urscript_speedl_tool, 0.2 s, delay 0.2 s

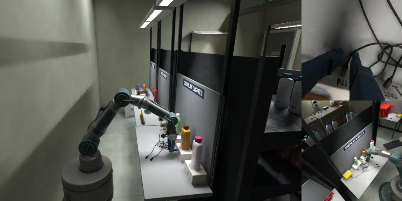R 158 733 1198, 0 100 7, -23 -7 97, 19. Base. Camera 776, 0 29 96, 100 -2 0

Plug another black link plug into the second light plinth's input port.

speedl(in_tool([0.109, -0.010, -0.023, -0.13, -0.13, 1.11]), a=5)
rq_move(201)
set_base([0.000, 0.000, 0.00])
